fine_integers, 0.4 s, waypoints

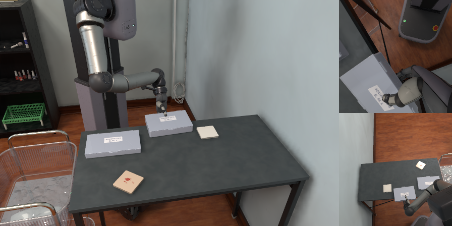R 363 -80 20, 78 -57 -27, -22 16 -96, 34, tips 13 14 105, 17 61 105, 4 61 105, -11 61 102. Camera 916 -885 676, -46 70 -54, 83 55 1
36285,-7965,2003,-9704,19132,-14497,3421,1283,1410,10496,1747,6095,10550,363,6087,10548,-1063,6138,10202

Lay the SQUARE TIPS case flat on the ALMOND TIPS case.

36220,-7893,4692,-9576,18842,-14782,1559,1336,2778,10212,1750,5299,10422,362,5660,10421,-1061,5800,10168
